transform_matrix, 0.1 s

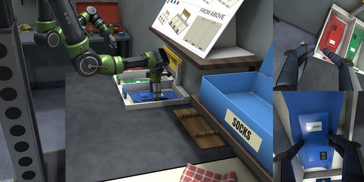R 545 -102 26, 3 -2 -100, -15 -99 1, 64, tips 0 -47 145, 12 34 146, -12 34 146. L 445 330 164, 49 -5 -87, 20 -96 17, 21, tips 0 20 145, 12 -18 146, -12 -18 146. Base. Camera 72 -1087 625, 31 82 -47, 94 -34 3
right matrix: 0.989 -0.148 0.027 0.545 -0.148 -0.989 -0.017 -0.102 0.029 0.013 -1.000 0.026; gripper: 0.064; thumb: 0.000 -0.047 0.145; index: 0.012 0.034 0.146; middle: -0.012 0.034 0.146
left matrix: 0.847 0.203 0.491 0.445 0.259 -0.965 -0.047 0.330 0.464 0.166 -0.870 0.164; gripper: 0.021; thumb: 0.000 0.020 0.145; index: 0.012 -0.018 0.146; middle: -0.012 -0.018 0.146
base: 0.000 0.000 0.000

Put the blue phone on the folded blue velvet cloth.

right matrix: 0.989 -0.148 0.026 0.545 -0.148 -0.989 -0.017 -0.102 0.028 0.013 -1.000 0.025; gripper: 0.065; thumb: 0.000 -0.045 0.145; index: 0.012 0.043 0.146; middle: -0.012 0.043 0.146
left matrix: 0.847 0.203 0.491 0.445 0.259 -0.965 -0.047 0.330 0.464 0.167 -0.870 0.164; middle: -0.012 -0.019 0.147
